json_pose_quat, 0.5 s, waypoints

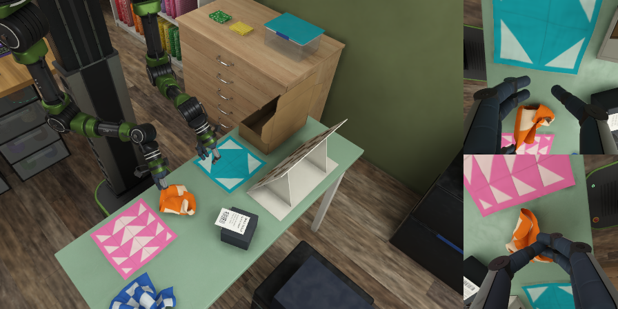R 482 -85 101, 14 -3 -99, -97 21 -15, 0, tips 0 -1 141, 12 2 143, -12 5 144. L 518 131 130, 9 1 -100, 99 9 9, 31, tips 0 25 146, 12 -24 147, -12 -23 147. Base. Camera 1191 -434 1204, -45 46 -77, 70 71 2
{"right": {"position": [0.482, -0.085, 0.101], "rotation": [0.046, -0.628, 0.775, -0.057], "gripper": 0.000, "thumb": [0.000, -0.001, 0.141], "index": [0.012, 0.002, 0.143], "middle": [-0.012, 0.005, 0.144]}, "left": {"position": [0.518, 0.131, 0.130], "rotation": [0.029, 0.675, 0.737, 0.034], "gripper": 0.031, "thumb": [0.000, 0.025, 0.146], "index": [0.012, -0.024, 0.147], "middle": [-0.012, -0.023, 0.147]}, "base": [0.000, 0.000, 0.000]}

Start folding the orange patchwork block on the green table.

{"right": {"position": [0.530, -0.055, 0.280], "rotation": [0.198, -0.609, 0.730, -0.240], "thumb": [0.000, 0.017, 0.129], "index": [0.012, -0.012, 0.135], "middle": [-0.012, -0.013, 0.135]}}
